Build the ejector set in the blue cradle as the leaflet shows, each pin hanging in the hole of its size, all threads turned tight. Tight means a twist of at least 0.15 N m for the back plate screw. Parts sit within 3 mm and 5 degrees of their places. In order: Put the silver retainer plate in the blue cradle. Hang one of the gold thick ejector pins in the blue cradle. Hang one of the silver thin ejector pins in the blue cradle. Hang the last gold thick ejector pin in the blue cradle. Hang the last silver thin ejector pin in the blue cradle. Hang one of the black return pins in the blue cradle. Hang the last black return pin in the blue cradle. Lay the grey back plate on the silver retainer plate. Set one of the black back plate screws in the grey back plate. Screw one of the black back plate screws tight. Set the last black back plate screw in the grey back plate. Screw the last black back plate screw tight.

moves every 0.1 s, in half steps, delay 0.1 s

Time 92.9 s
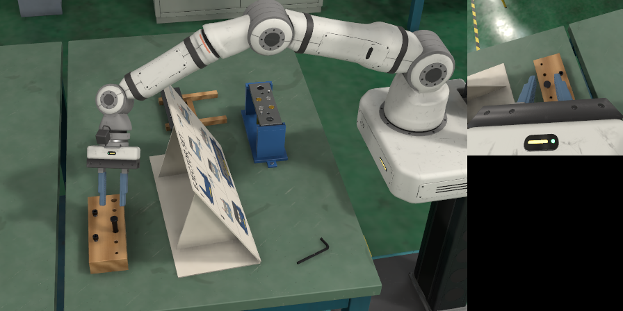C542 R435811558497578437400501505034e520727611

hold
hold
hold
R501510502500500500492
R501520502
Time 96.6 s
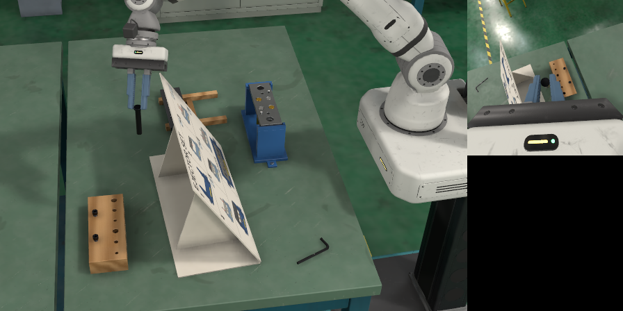C542 R452754578494578437400499509017e546684623

R572450571499504498500
R577472575499506498500
R582494578500506500500
R585516574502504499500
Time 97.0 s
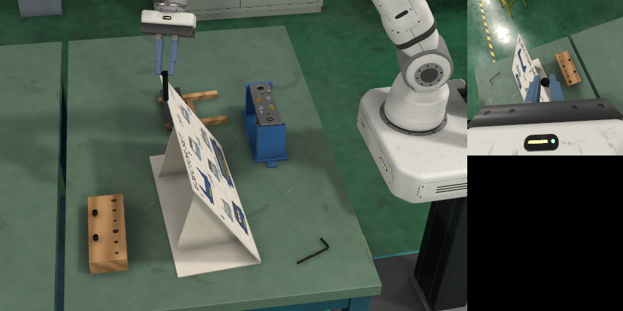C542 R467743593492577437401500513017e562672629

R582534571502504499500
R579550566502504499500
R577558565500504500500
R577564560500504500500
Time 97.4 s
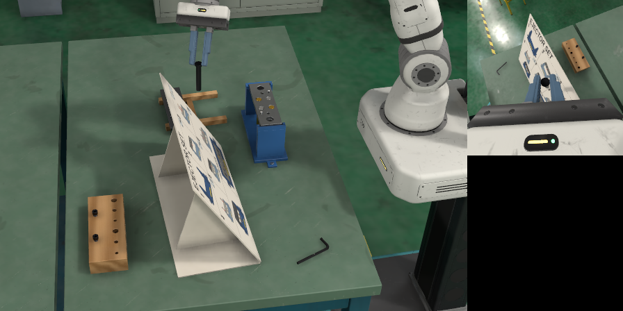C542 R484749608489578438401499517017e575666634

R575566559502504499500
R573568558502504499500
R571568557502504499500
R571570557500504500500
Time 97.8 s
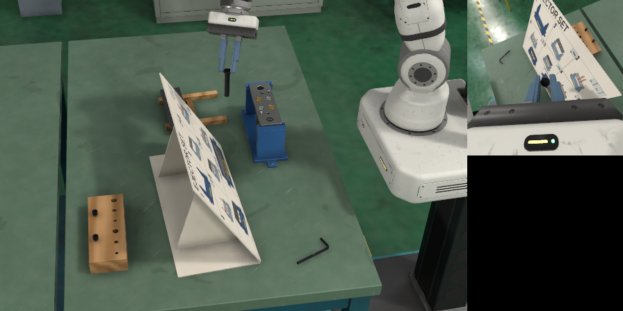C542 R500763621487578438402499520017e581664638

R571570557500504500500
R571570557500506497500
R567572555
R559570546502504499500
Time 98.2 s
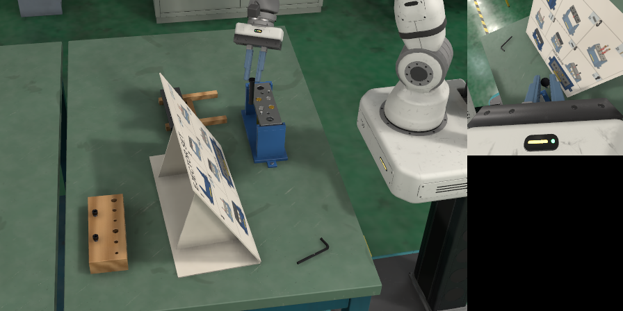C542 R515778633485577438403500523017e582664643

R547566537
R529550523500502500500
R515534511
R505516504
